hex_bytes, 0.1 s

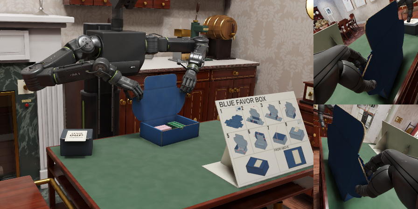R -81 369 1501, 26 91 33, 96 -20 -20, 29, tips 12 18 105, 17 60 105, 3 60 106, -11 60 102, -23 63 92. L 137 369 1682, -37 91 -20, -2 20 98, 28, tips 13 -19 105, 17 -60 106, 3 -60 105, -11 -61 102, -23 -62 92. Base. Camera 556, 1 26 97, 100 -4 0

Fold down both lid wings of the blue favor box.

80080080080780D826C528008008008008008008008008008008008008008008007F48077FB80B7F97E2C85800800800800800800800800800800800800800800800800800800
